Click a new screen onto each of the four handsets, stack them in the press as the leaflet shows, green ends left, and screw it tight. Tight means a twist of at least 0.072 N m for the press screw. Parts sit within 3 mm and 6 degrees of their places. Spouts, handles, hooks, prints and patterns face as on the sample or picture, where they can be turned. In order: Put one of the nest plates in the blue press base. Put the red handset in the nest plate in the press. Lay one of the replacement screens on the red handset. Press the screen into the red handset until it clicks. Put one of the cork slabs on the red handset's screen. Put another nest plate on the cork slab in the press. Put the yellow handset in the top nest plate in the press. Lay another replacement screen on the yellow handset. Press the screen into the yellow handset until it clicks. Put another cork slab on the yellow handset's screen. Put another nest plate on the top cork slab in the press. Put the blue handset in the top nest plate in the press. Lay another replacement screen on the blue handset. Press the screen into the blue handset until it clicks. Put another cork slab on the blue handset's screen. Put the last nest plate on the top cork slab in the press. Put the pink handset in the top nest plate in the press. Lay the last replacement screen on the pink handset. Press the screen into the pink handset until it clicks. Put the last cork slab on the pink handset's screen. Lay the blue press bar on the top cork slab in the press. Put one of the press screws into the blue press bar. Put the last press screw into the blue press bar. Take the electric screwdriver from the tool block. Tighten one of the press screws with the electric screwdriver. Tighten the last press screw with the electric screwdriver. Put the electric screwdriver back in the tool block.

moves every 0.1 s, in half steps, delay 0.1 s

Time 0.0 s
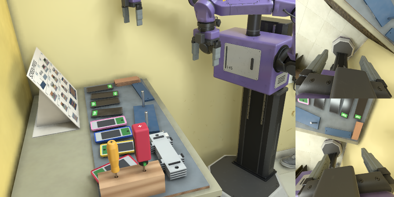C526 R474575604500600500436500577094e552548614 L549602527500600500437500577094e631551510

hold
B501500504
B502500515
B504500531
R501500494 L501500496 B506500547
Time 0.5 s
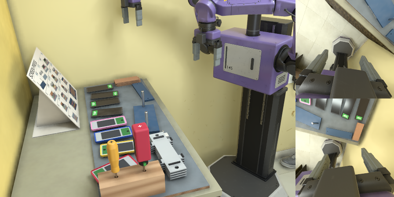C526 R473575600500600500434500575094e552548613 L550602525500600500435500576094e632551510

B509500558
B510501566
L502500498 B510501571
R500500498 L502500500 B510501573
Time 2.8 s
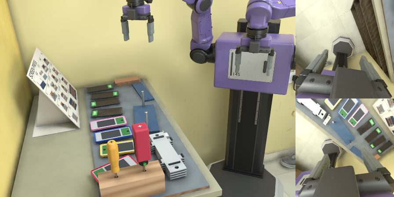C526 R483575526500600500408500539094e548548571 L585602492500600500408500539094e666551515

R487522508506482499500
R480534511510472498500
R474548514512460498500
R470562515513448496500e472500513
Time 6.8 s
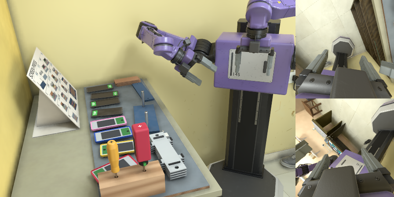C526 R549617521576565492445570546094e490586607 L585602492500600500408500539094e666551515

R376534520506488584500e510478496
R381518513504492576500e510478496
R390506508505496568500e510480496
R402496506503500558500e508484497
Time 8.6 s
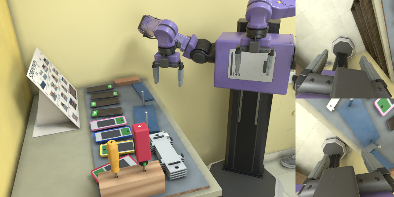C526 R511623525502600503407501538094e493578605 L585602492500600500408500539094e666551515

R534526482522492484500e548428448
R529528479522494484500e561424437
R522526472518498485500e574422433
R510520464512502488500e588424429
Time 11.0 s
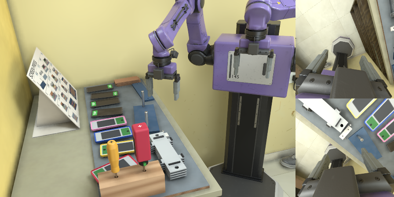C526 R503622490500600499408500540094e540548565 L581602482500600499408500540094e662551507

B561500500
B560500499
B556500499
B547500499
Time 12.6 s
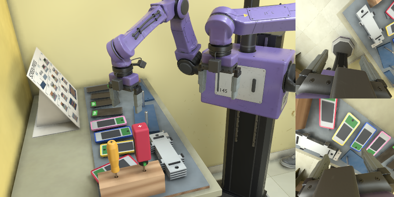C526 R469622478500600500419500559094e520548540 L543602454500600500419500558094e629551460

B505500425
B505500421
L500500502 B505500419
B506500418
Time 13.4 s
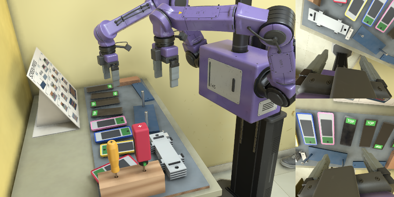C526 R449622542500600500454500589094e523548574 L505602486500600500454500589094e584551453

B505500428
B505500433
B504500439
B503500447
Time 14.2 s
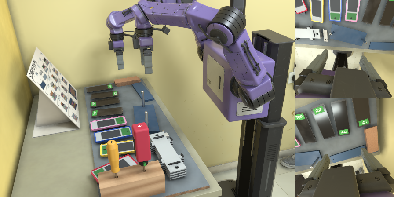C526 R455622589500600500486500599094e536548596 L489602519500600500486500599094e551551461

R499500496 B501500492
L502498498
hold
hold
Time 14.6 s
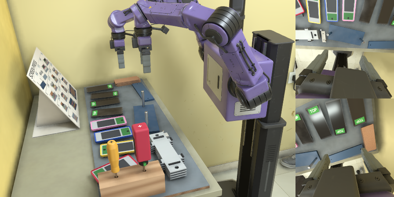C526 R456622592500600500489500599094e537548597 L488602521500600500488500599094e548551462

hold
hold
R497502496500500500481 L504504485500508500472
R492506491 L507512466500518500500
R485514480500498500500 L514528435500534500500
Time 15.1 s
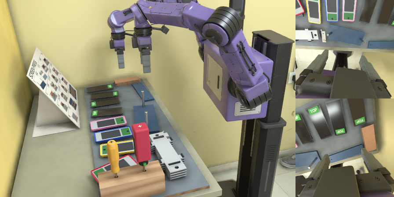C526 R456622592500600500489500599085e537548597 L488602520500600500489500599079e548551462

R477524469500496500500 L519544406500550500500e510532399
R469538458500494500500 L523558381500562500500e514550374
R459548450500492500500 L527566368500570500500e519566365
R455556445500492500500 L528570362500574500500e527580366
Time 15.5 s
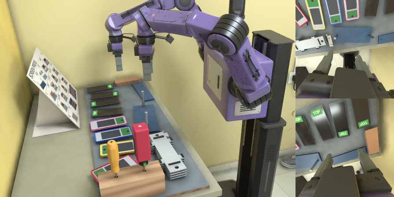C526 R452626588500600500487500599075e533550595 L491608507500600500514500599066e550556447

R452560443500492500500 L528572362498576500500e534590373
R452562441500492500500 L529572364498574498500e544600381
R452562439500492502500 L530572363498574498500
R452560441498492502500 L530572361498574498500
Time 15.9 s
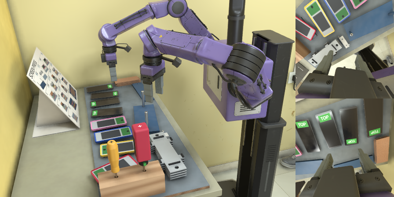C526 R445636578501600500482500598075e524556591 L496620484499600501554500584066e556570425

R453558445498492502500 L530570361498574500500
R459552450 L529570366498572500500
R465544459500496500500 L526566376498568498500
R475532472500496500500 L520552401498554498500
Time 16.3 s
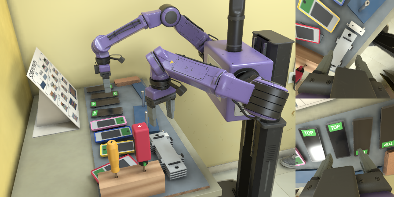C526 R437645568500600500478500597075e515565586 L502632461499600501584500554066e568589410

R483520481 L515536429498538498500
R491510491 L510520460498522498500
hold
hold
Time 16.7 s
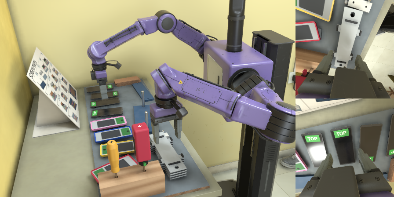C526 R434650564501600500476500597075e511571584 L505639448500600501595500531066e576601406

R500500500
hold
hold
L498512498500500502500
L498528498
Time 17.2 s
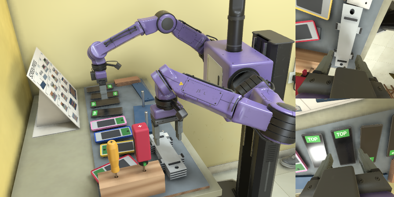C526 R433650564500600500476500597075e511571584 L505640447500600500596500529066e576601406

L500548498
L500558500
L500554500
L500544502
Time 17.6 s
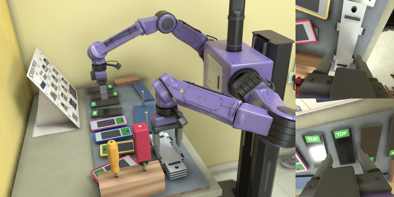C526 R433650564500600500476500597075e511571584 L505647447500600500596500529066e577604405

L500532500
L500522500
L500514500
hold
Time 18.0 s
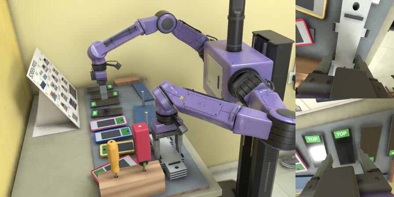C526 R433650564500600500476500597075e511571584 L505653447500600500596500529066e577606405

hold
hold
L500500500500500500485
hold
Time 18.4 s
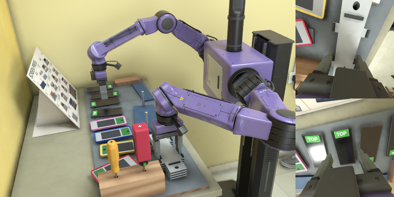C526 R433650564500600500476500597075e511571584 L505653447500600500596500529063e577606405

hold
hold
L500496500498500500494
L500482500
L500462502
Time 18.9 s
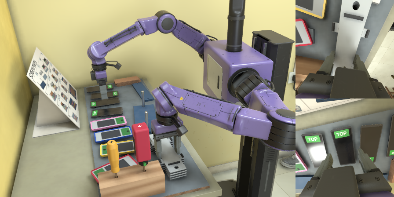C526 R433650564500600500476500597075e511571584 L505653447500600500596500529056e577606405

L496430515
L491404534502502500500e471454511
L483404568500506500500
L474424603500510500500
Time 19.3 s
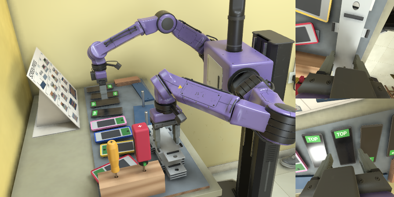C526 R433650564500600500476500597075e511571584 L504642450500600500596501529056e575601406

L465454631500512500500
L459478648502512500500
L458494655502512500500e393428574
L459500657502514502500e392442584
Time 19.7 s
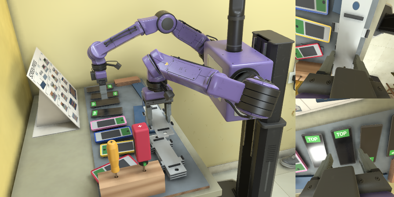C526 R433650564500600500476500597075e511571584 L497634471500600499597500523056e561586413

L459502659502514502500e394452594
L459502659502514502500e399460603
L460502654502514502500e408468610
L463504644502512502500e418480608
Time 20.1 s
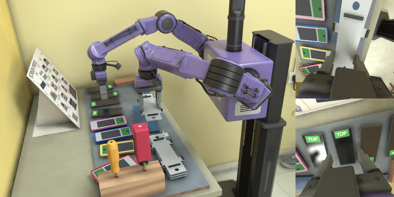C526 R433650564500600500476500597075e511571584 L490634496500600499599500515056e543577428

L470512612502510502500
L479520580
L489518542
L495510519502502500500
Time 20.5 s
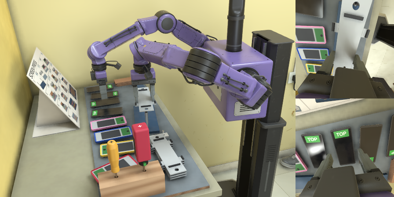C526 R433650564500600500476500597075e511571584 L485636515500600499600500510056e531574444

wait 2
L500500500
hold
L500504498
L500508498
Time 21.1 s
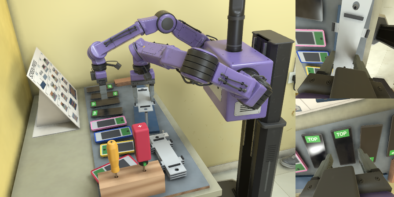C526 R433650564500600500476500597075e511571584 L484637516500600500600500509056e529575446

L502520498
L502534500
L502546500
L500552500e487524494
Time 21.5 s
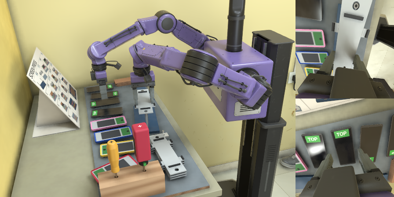C526 R433650564500600500476500597075e511571584 L485640516500600500600500509056e529576445

L500558500e485528494
L500566500e483532495
L500566500e484530499
L500558500e486526498
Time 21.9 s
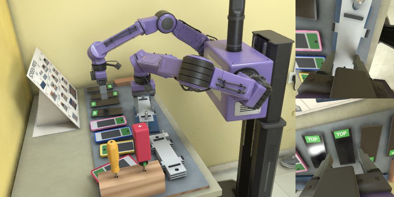C526 R433650564500600500476500597075e511571584 L484650516500600500600500509056e526580445

L500542500e490520500
L500528500
L500516500
L500508500
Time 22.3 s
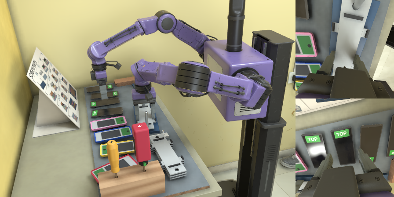C526 R433650564500600500476500597075e511571584 L484658516500600500600500509056e524584445

hold
hold
hold
L502502500498500500526
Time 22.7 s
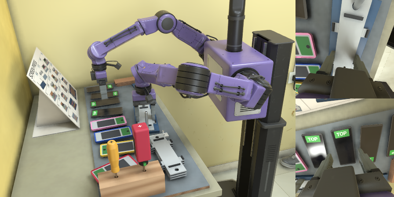C526 R433650564500600500476500597075e511571584 L484659516500600501600500509056e524584444

hold
hold
L500500500
L500494500
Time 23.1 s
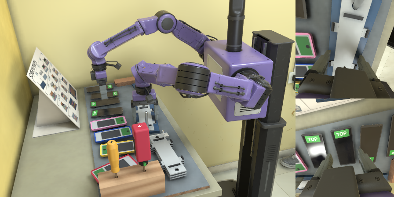C526 R433650564500600500476500597075e511571584 L485659516500600500600500509082e524584444

L500482500
L500462498500498500500
L497436492500492500500
L492416475500480500500e530464485
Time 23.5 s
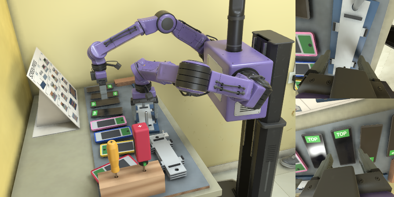C526 R433650564500600500476500597075e511571584 L484656516500600500600500510082e525583445

L482400450500460500500e543458475
L473404423500442500500e549460466
L466420402500426500500e555462463
L462444391500416500500e550472461
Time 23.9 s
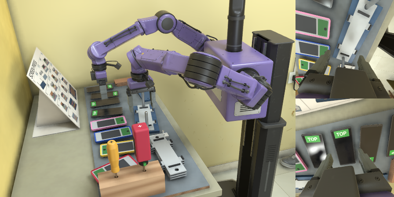C526 R433650564500600500476500597075e511571584 L481640507500600500594500533082e531576441

L461468385500412500500e545484462
L461484383500410500500e539492465
L461496383500410500500e532496471
L459498383498410500500e526498475
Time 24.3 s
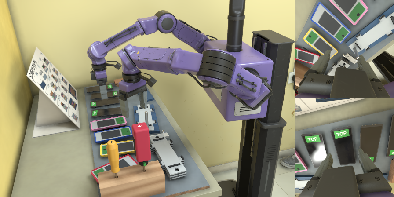C526 R433650564500600500476500597075e511571584 L475634488500600500566500575082e539573435

L461500385498410500500
L461502385498410500500
L461504385500412500500
L459514383500412500500e506506489
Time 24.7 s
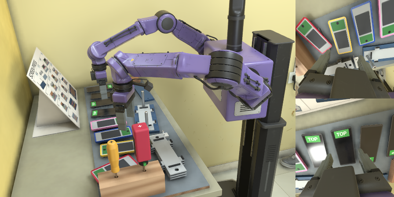C526 R433650564500600500476500597075e511571584 L469635468500600500519500598082e544572431

L459532383500412500500e498514490
L462554389500414500500e490522489
L465570396498420500500e485528492
L470568416498434500500
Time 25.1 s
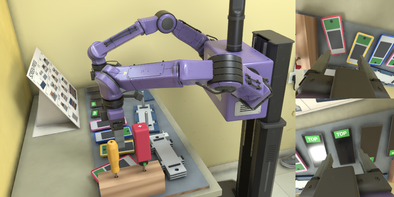C526 R433650564500600500476500597075e511571584 L463640449500600501469499595082e544574429

L480556440498454500500
L489536467498474500500
hold
hold
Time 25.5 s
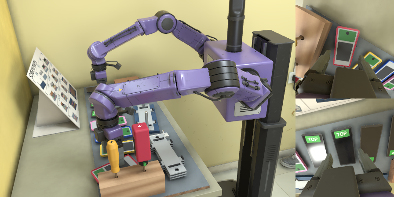C526 R433650564500600500476500597075e511571584 L459649439500600500445500583082e541578429

hold
L500500500
hold
L500502500
L500518500502500502500
L500536500
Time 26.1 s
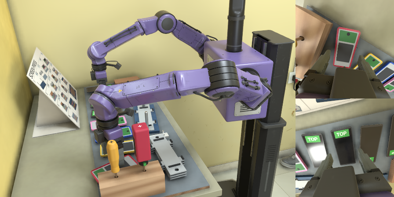C526 R433650564500600500476500597075e511571584 L459650439500600499445501583082e541578429

L500548500
L500546500
L500538500
L500526502
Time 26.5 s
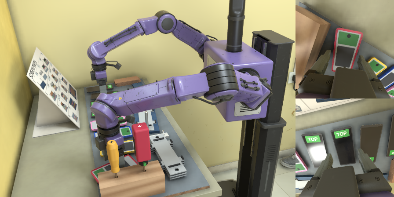C526 R433650564500600500476500597075e511571584 L459657438500600500444499583082e540580428

L500514502
hold
hold
hold
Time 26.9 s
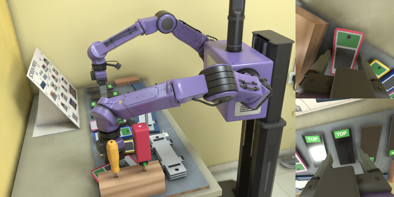C526 R433650564500600500476500597075e511571584 L459660439500600501444499583082e539581428

L500500500500500500485
hold
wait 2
L502498500
L502488500500500500494
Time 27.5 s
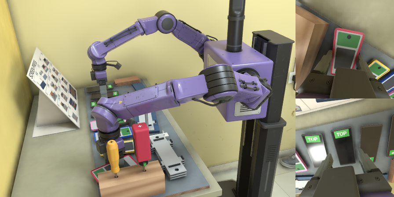C526 R433650564500600500476500597075e511571584 L459660439500600501444499583071e539581428

L502474500e506494497
L504446510500496500500e510484500
L506422525500490500500
L518404558500478500500
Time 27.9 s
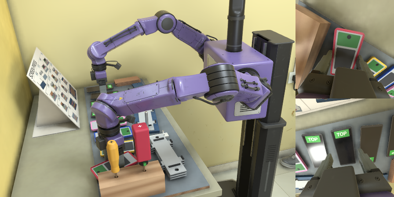C526 R433650564500600500476500597075e511571584 L460655439500600501444499583071e540580428

L529396591500466500500
L540406623500456500500e524426549
L545422643500448498500e522428559
L551450652500444498500e515434566
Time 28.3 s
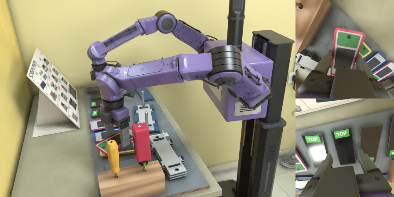C526 R433650564500600500476500597075e511571584 L464638454499600500429499570071e544570433

L549474654500442498500e510438575
L551490654500442500500e507444582
L552498656502442500500e505448590
L552500656502442500500e506454596
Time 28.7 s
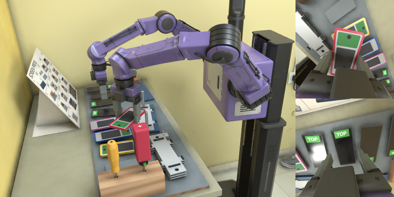C526 R433650564500600500476500597075e511571584 L471634480499600499410500543071e546559445

L550500656502442500500e505460603
L549502652502442500500e507466606
L546504647502446500500e509474606
L540514623502454500500e505484592
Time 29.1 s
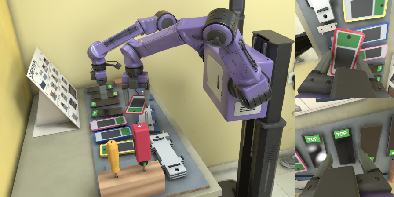C526 R433650564500600500476500597075e511571584 L479634506500600500401500511071e547552462

L532526594500466500500e499494571
L519550558502478500500
L510570527
L504582510
